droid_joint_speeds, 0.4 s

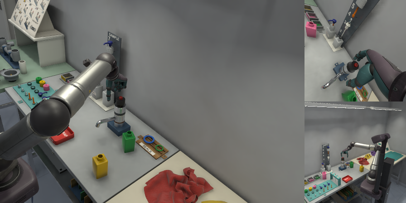R joints 72 44 93 89 -46 56 3, 571 -73 240, 0 0 -100, 96 28 0, 78, tips 15 0 124, 24 90 126, 6 94 125, -10 40 66, -21 39 60. Torso joints 564. Base. Camera -160 -702 857, 72 41 -55, 56 -82 13

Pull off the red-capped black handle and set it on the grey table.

[-0.21, 0.12, -0.24, -0.11, -0.09, -0.11, -0.04, 0.35, 0.000, 0.010, -0.001, 0.000, -0.010, -0.002, 0.000, -0.013, 0.000, 0.000, 0.000, 0.000, 0.000, 0.000, 0.000, 0.000, 0.000, 0.000, 0.000]
